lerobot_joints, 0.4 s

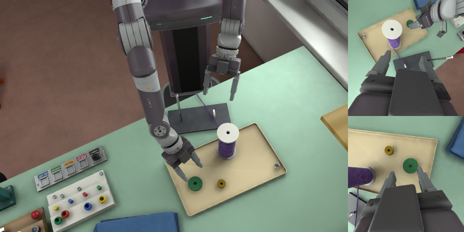R joints -7 63 36 52 -91 -17 66, 603 -52 61, 41 35 -84, 61 -79 -4, 60. L joints -15 -6 73 105 -11 -32 3, 403 74 213, 59 -27 -76, -40 -91 0, 79. Torso joints 794. Base. Camera 972 -35 1089, -50 -5 -87, 9 99 -11
{"right_j1.pos": -7.4, "right_j2.pos": 63.2, "right_j3.pos": 35.7, "right_j4.pos": 52.4, "right_j5.pos": -90.9, "right_j6.pos": -17.2, "right_j7.pos": 66.0, "right_grip.pos": 64, "left_j1.pos": -14.9, "left_j2.pos": -5.9, "left_j3.pos": 72.5, "left_j4.pos": 105.0, "left_j5.pos": -11.3, "left_j6.pos": -32.2, "left_j7.pos": 2.9, "left_grip.pos": 84, "t1.pos": 794.1, "forward.pos": 0.0, "left.pos": 0.0, "turn_left.pos": 0.0}

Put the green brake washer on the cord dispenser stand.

{"right_j1.pos": -5.5, "right_j2.pos": 61.6, "right_j3.pos": 43.8, "right_j4.pos": 42.7, "right_j5.pos": -82.6, "right_j6.pos": -22.1, "right_j7.pos": 54.0, "right_grip.pos": 64, "left_j1.pos": -14.9, "left_j2.pos": -5.9, "left_j3.pos": 72.6, "left_j4.pos": 105.0, "left_j5.pos": -11.3, "left_j6.pos": -32.2, "left_j7.pos": 2.9, "left_grip.pos": 84, "t1.pos": 794.1, "forward.pos": 0.1, "left.pos": 0.1, "turn_left.pos": 0.0}
